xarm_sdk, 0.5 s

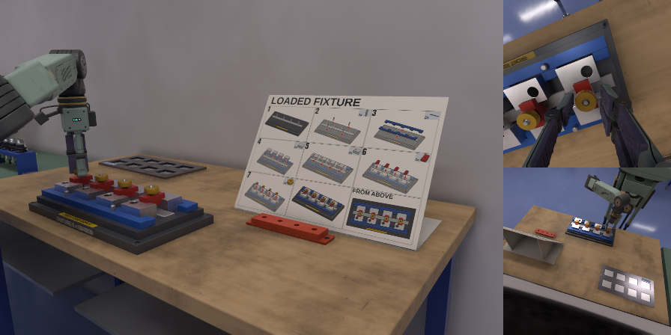R 517 -84 960, 0 0 -100, 29 96 0, 38. Base. Camera 95 -1038 1164, 72 66 -22, 67 -74 -2
arm.set_servo_cartesian([517.2, -83.8, 960.0, 179.9, 0.1, 162.9])
arm.set_gripper_position(269)
base.move(0.0, 0.0, 0.0)

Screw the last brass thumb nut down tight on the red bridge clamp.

arm.set_servo_cartesian([517.7, -84.5, 960.3, 179.9, 0.1, 215.0])
arm.set_gripper_position(0)
base.move(0.1, 0.0, 0.0)
